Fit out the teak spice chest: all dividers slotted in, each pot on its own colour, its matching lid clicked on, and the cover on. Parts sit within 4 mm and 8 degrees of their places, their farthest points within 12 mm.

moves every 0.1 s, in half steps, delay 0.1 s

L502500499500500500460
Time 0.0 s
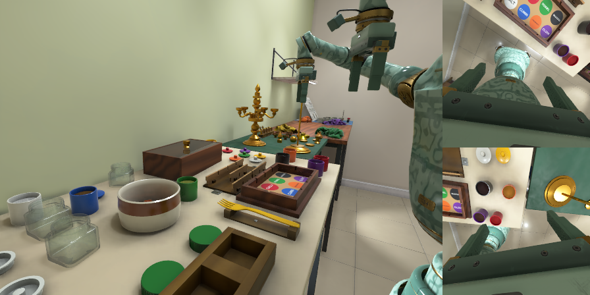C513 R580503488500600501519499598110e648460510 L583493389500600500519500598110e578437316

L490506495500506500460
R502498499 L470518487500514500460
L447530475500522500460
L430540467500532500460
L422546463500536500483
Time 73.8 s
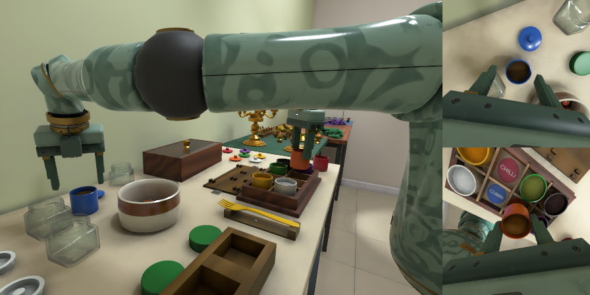C513 R557539409500600501478499598051e609473457 L424548367491598519588499547072e489494315

hold
L503498501
hold
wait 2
R500510500 L504516505
R500522500 L506532506
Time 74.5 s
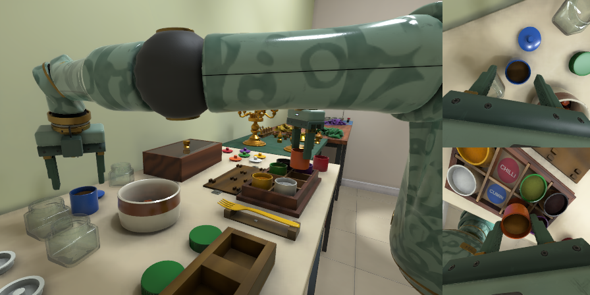C513 R557539409500600501478499598051e609473457 L424548367491598519588499547072e489494315

R500528500e497528505 L506536504
R500530500501500502500 L503528501
R502530499 L502518499
R502532499 L502508499500500500460
R502532499 L500500500500498500460
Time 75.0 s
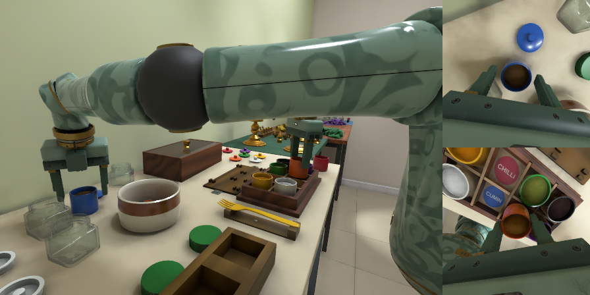C513 R557547409500600501478499598051e609479457 L425555368491598519588499547072e489497315

R502530499 L501498502500498500460
R500522500 L503498501500500500490
R500512500500500500514 L502498499500500500490
L501498497500500500490
hold
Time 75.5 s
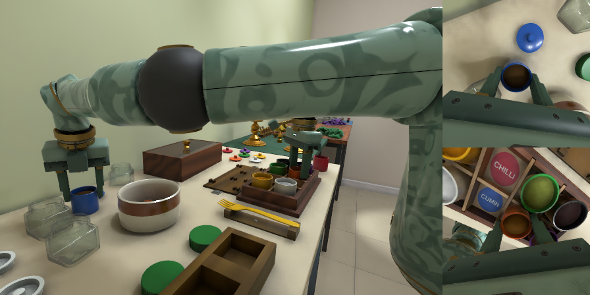C513 R557553409500600501478499598060e608483458 L425556368491598519588499547052e489497316

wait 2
L500498500
R502496499 L500494500
R503478501 L502474499
R507458508 L506448500500502500500
R525456530 L516422503e497460480
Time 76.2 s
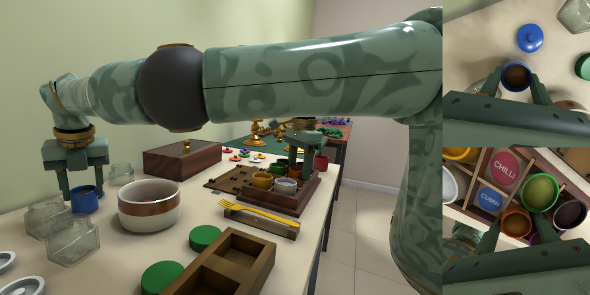C513 R557552409500600501478499598065e608482458 L425554368491598519588499547052e489497315

R546466556500500500507 L530410507500504500500
R562478576 L555418513500506500500
R569488585 L577436516500506500500
R570498588 L593462519
R570502590 L603484523499506498500
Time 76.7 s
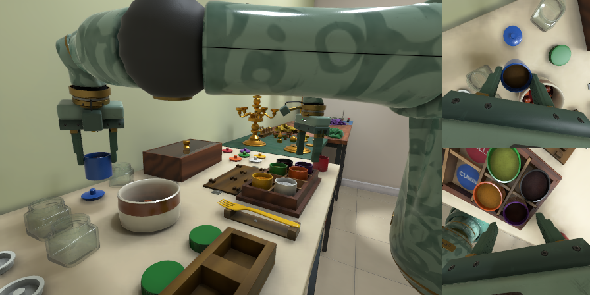C513 R569544424499600501478499598072e627478466 L436534370490598519590500544052e488488306

R572506590 L608498525499508498500
R570508588 L608502525499508498500
R569508586 L609502522501506497500
R563510580 L607502523501506497500
R547514558 L607502523499506498500
